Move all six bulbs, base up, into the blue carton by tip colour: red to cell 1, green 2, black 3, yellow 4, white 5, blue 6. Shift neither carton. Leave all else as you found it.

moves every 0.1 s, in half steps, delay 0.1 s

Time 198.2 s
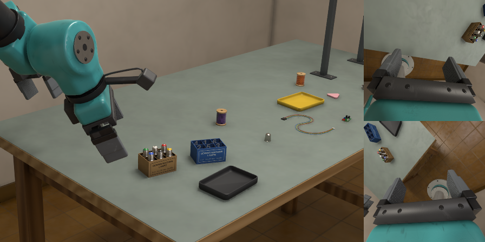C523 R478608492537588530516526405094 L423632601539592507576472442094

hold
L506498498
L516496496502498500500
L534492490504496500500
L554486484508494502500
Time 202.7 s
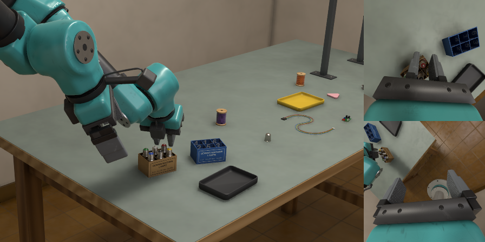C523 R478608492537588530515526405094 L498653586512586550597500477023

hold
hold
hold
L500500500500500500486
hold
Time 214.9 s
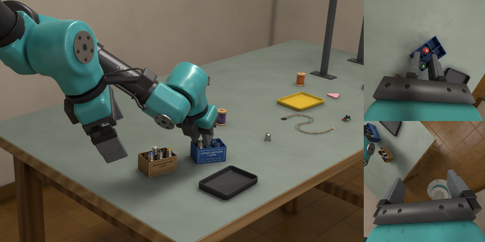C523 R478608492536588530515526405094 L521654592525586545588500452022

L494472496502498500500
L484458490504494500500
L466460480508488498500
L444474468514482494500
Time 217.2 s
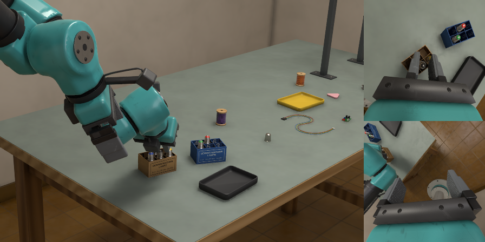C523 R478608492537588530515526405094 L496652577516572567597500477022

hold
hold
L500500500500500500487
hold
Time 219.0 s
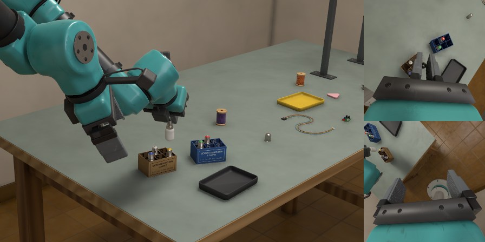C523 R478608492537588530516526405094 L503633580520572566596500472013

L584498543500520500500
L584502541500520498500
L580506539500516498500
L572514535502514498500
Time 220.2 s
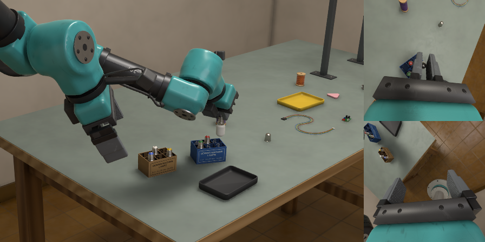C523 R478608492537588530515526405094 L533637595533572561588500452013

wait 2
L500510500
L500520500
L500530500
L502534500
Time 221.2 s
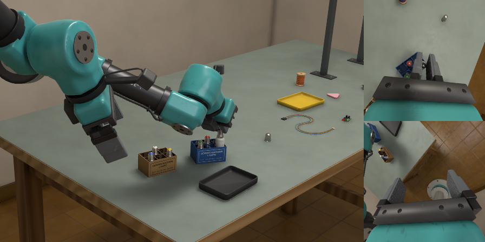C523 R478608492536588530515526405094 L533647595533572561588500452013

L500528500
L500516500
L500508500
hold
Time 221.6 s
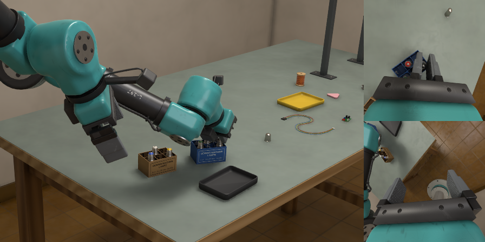C523 R478608492536588530515526405094 L533653595533572561588500452013

hold
L500504500500500500510
hold
hold
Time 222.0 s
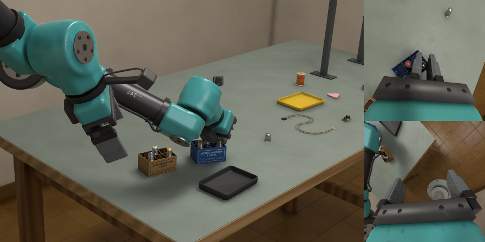C523 R478608492536588530515526405094 L533653595533572561588500452019

L500498500
L500492500
L500482500
L492468496498498500500
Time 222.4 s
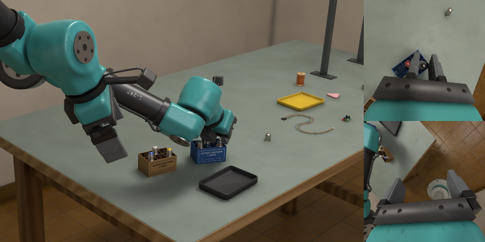C523 R478608492536588530515526405094 L533653595533572561588500452023

L476454488496494502500
L454458480492488504500
L432478469486482506500
L418494463482478506500
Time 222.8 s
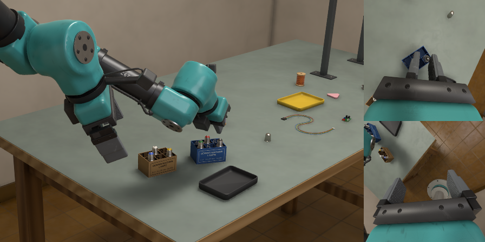C523 R478608492536588530515526405094 L526645592528575559591499458023

L414500461482478508500
L416506461482480508500
L422512465486482506500
L438518473490486506500
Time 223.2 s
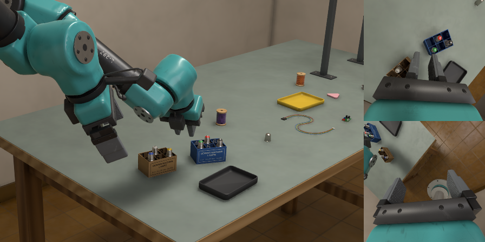C523 R478608492536588530516526405094 L508645584516583553596499472023

L464524484492492504500
L484520492496496502500
L494512496
L500506498
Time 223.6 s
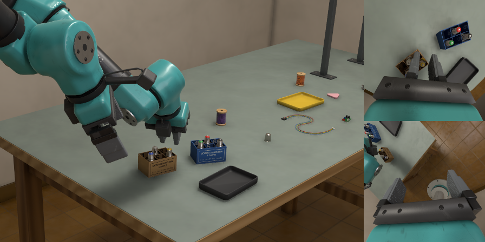C523 R478608492536588530516526405094 L501649581512586550597500477023

hold
hold
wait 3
L500508500
L500516500
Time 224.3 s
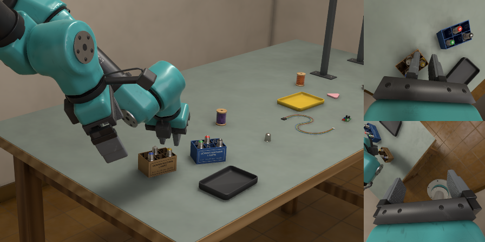C523 R478608492536588530515526405094 L501649581512586550597500478023

L500520500
L500516498
L500510500
L500504500
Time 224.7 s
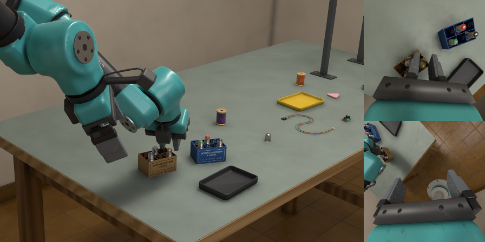C523 R478608492536588530515526405094 L501653580512586550597500478023

hold
hold
L500500500500500500487
hold
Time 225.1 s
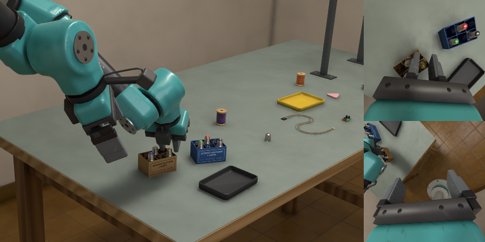C523 R478608492536588530515526405094 L501653580512586550597500478023

hold
hold
L500498500500500500496
L500488500
L500472500
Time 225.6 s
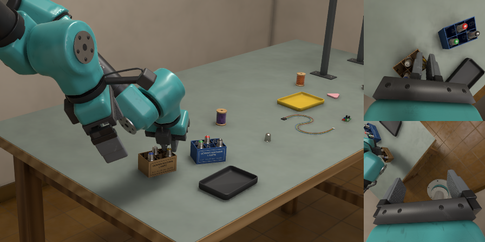C523 R478608492536588530515526405094 L501653580512586550597500478012

L500448500
L502428502500502500500
L512424512500508500500
L528436526500514500500
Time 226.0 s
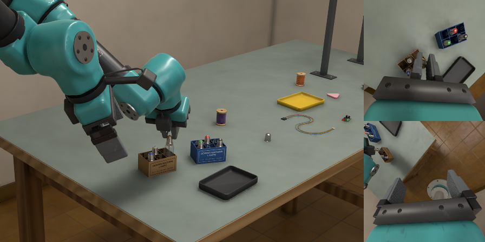C523 R478608492536588530515526405094 L501643580512586550597500477012

L548458546500522500500
L561482561500526500500
L563502563502524500500
L558512554502522498500
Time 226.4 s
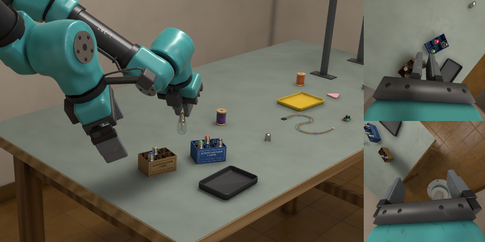C523 R478608492537588530516526405094 L511633590519586547593500463012

L540522538500516498500
L520522520
L508516506
L504508502
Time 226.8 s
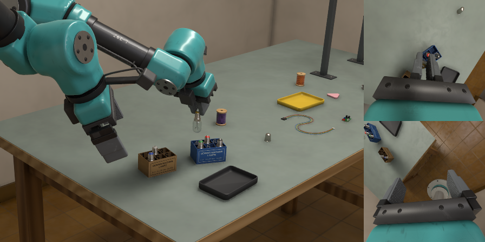C523 R478608492537588530515526405094 L519637598524586545588500453012

hold
hold
hold
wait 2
L500510498
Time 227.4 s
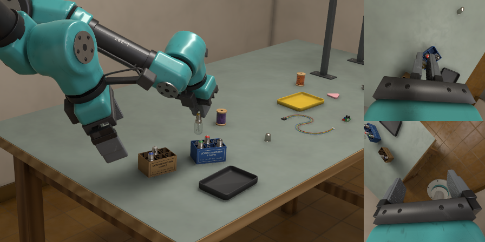C523 R478608492536588530515526405094 L520638598525586545588499452012

L500520498
L500530500
L498534500
L500534500
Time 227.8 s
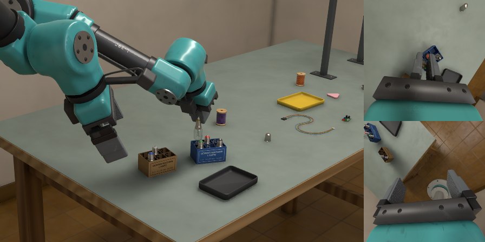C523 R478608492536588530515526405094 L520643598525586545588500453012

L500534500
L500538500
L500536500
L500528500
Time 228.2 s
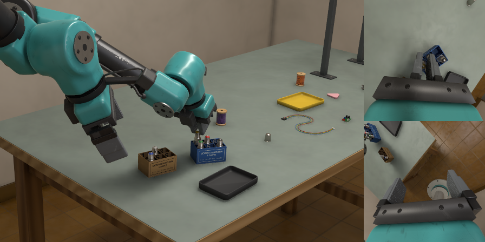C523 R478608492536588530515526405094 L520651598525586545588500453012

L500516500
L500508500
hold
hold
L500500500
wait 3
L500500500500500500510
hold
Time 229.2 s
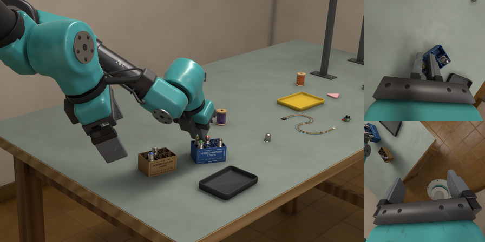C523 R478608492536588530515526405094 L520653598525586545588499452012

hold
hold
L500496500
L500490500
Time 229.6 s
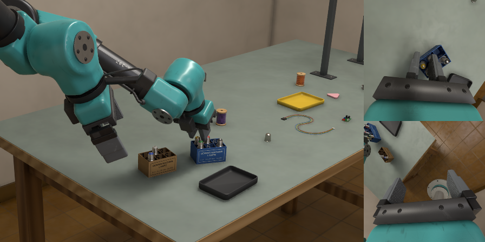C523 R478608492536588530515526405094 L520653598525586545588499452022

L496478496
L486462490502496500500
L468456482502490500500
L446472470502484500500
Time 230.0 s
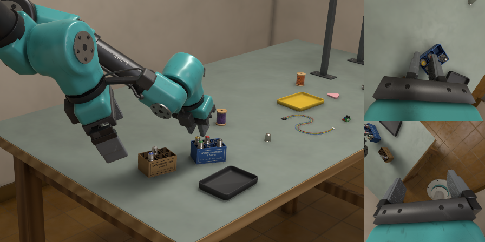C523 R478608492536588530515526405094 L518648597524586546589500454022

L430486461504480498500
L424496457504476498500
L424502457504476500500
L432512461502480500500
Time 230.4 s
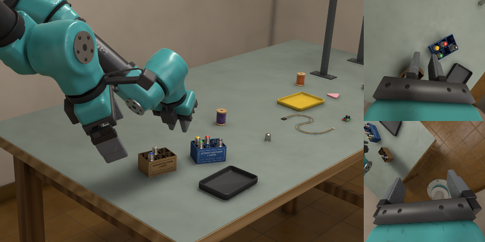C523 R478608492536588530515526405094 L504644589519584551594499467022

L446518470502486500500
L468520482
L486518492500496500500
L496512496
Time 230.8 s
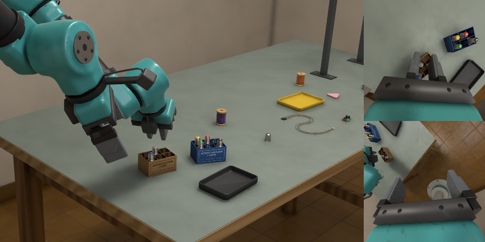C523 R478608492536588530516526405094 L493647583513583555597500476022

L500508498
L500504500
hold
hold
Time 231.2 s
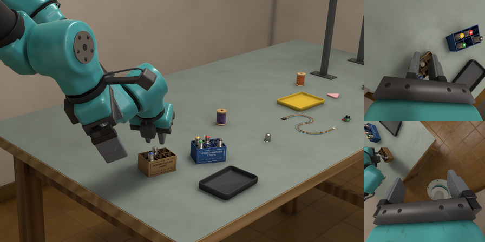C523 R478608492536588530516526405094 L492649582513583555597499478022

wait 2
L500508500
L500514500
L500518500
L502516500
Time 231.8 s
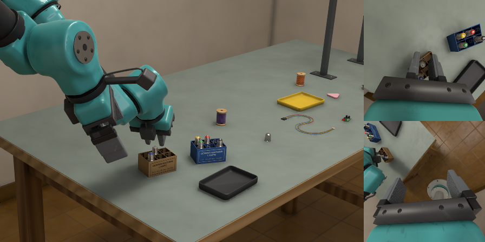C523 R478608492536588530515526405094 L492651582513583554597500478022

L500512500
hold
L500500500
hold
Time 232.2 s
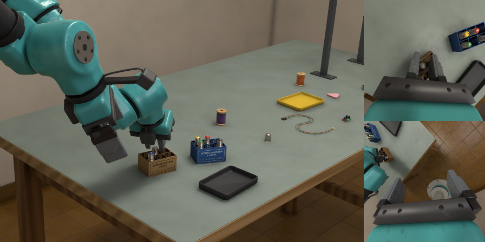C523 R478608492536588530515526405094 L493653582513583554597499478022

L500500500500500500487
hold
hold
hold
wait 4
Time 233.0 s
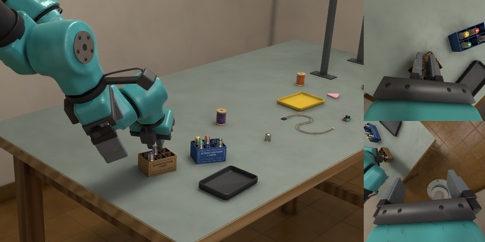C523 R478608492536588530515526405094 L493653582513583554597499478013

L500498500
L500488500500500500496
L500474500500500500504
L500448500
L502428500
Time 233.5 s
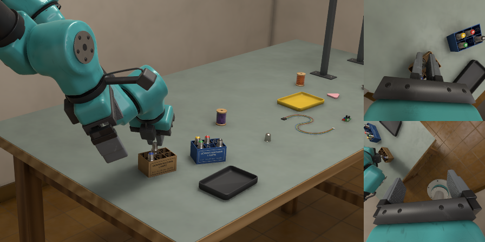C523 R478608492536588530515526405094 L492649582513583554597500478013

L516424504500506502500
L536434512500510502500
L562458521500514500500
L582482527500520498500
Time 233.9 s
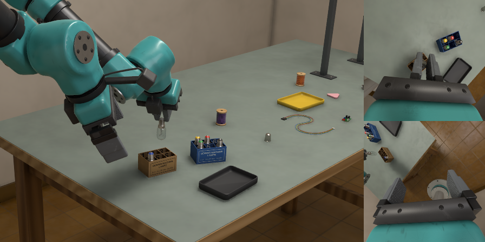C523 R478608492537588530516526405094 L498634584515583553596500473013

L594496533502522498500
L594498533502522498500
L588508529502520500500
L578514527502516500500
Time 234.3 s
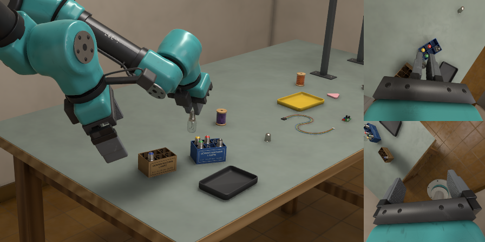C523 R478608492537588530515526405094 L518633591523583550591500458013

L552520516500510498500
L526520508
L510516504
L504512502
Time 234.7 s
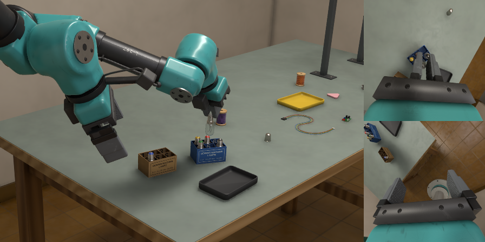C523 R478608492537588530516526405094 L527637594527583549588500452013

hold
L502502500
hold
hold
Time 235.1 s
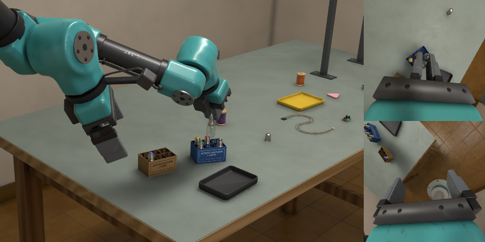C523 R478608492536588530515526405094 L528638594527583549588499452013

hold
L500510500
L500520498
L500530498
L500534500
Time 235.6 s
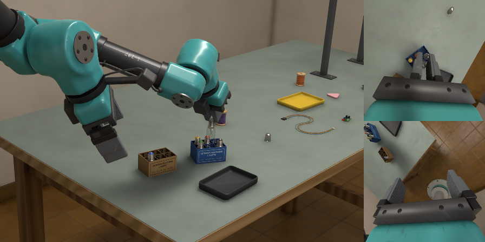C523 R478608492536588530515526405094 L528640594527583549588500452013

L500536502
L500532500
L502534500500502500500
L500536500
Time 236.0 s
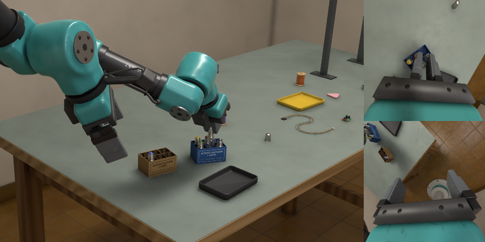C523 R478608492536588530515526405094 L527646594527583549588500453013

L500530500
L500518498
L500508500
hold
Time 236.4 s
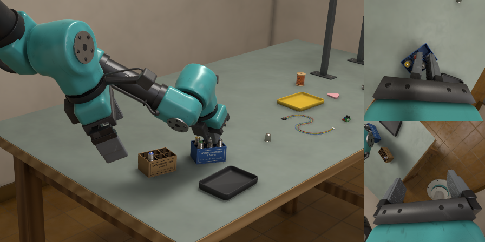C523 R478608492536588530515526405094 L528653594527583549588500452013

hold
L500504500500500500510
hold
hold
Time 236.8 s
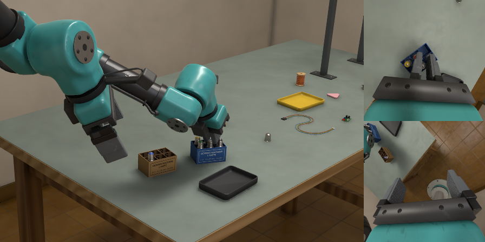C523 R478608492536588530515526405094 L528653594527583549588499452018

hold
L500496500
L500486500
L494472498502498500500
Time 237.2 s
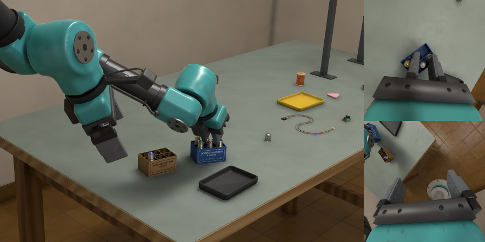C523 R478608492536588530515526405094 L528653594527583549588500452023

L482458490502496500500
L462460480504492498500
L442474470508488496500
L428490461508484498500
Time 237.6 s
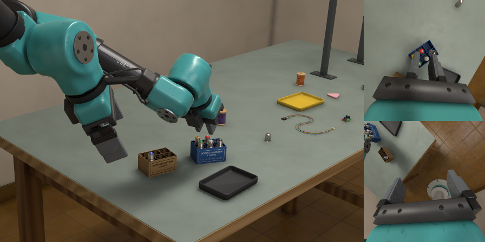C523 R478608492536588530515526405094 L523646592526582551589500455023

L420494457510482498500
L420498457510480496500
L418500457510480496500
L422504457510482496500
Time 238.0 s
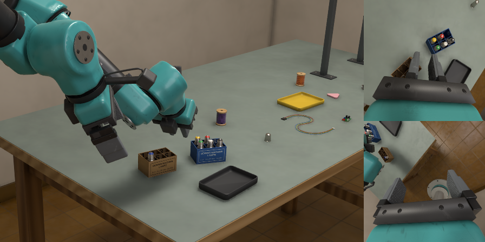C523 R478608492536588530515526405094 L505644582521576562595500468023

L432510463508486498500
L448516472506490500500
L468520482502494500500
L486518494
